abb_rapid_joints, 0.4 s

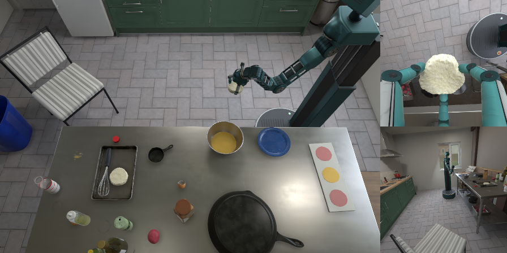R joints -19 36 106 -43 -108 -149, 544 63 998, 7 -12 -99, -77 63 -13, 74, tips 0 -50 153, 37 22 153, -37 21 153. Torso joints 654. Base. Camera 795 1065 2306, 3 -48 -88, -100 -2 -2
MoveAbsJ [-19.0,35.9,106.0,-42.9,-108.1,-149.1], vmax, fine, tool0;
g_MoveTo 74.1;
Set_thumb [0.0,-50.1,152.7];
Set_index [37.3,21.5,152.8];
Set_middle [-37.2,21.5,152.7];
Set_torso [654.2];
Set_base [0.0,0.0,0.0];

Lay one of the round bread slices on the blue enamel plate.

MoveAbsJ [-25.0,33.5,110.0,-43.9,-108.8,-149.9], vmax, fine, tool0;
g_MoveTo 70.6;
Set_thumb [0.0,-48.5,152.5];
Set_index [35.1,20.4,152.3];
Set_middle [-35.0,20.4,152.2];
Set_base [0.4,0.0,0.0];
